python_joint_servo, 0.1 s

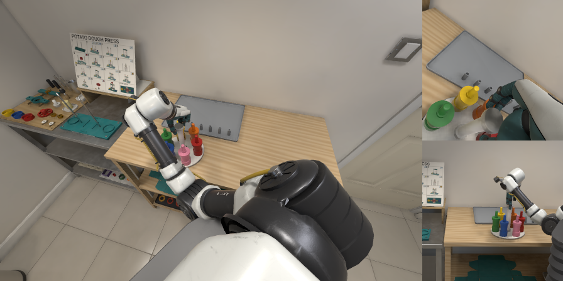R joints 29 -7 101 -42 -108 46, 482 -287 171, 0 0 -100, 41 -91 0, 41, tips 13 16 124, 24 72 126, 6 73 126, -10 41 57, -22 41 52. Torso joints 400. Base. Head -44 50. Camera 53 -56 648, 45 -45 -77, -70 -72 1
arm.servo_j([0.514, -0.116, 1.769, -0.739, -1.889, 0.805])
arm.gripper.move(0.041)
arm.move_thumb(0.013, 0.016, 0.124)
arm.move_index(0.024, 0.072, 0.126)
arm.move_middle(0.006, 0.073, 0.126)
arm.move_ring(-0.010, 0.041, 0.057)
arm.move_little(-0.022, 0.041, 0.052)
torso.move(0.400)
base.move(0.000, 0.000, 0.000)
head.move(-0.771, 0.868)

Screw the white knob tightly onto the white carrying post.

arm.servo_j([0.433, -0.013, 1.962, -0.394, -1.818, 0.427])
arm.gripper.move(0.048)
arm.move_thumb(0.014, 0.016, 0.124)
arm.move_index(0.024, 0.080, 0.125)
arm.move_middle(0.006, 0.078, 0.125)
arm.move_ring(-0.010, 0.041, 0.060)
arm.move_little(-0.021, 0.040, 0.055)
base.move(0.000, 0.000, -0.001)
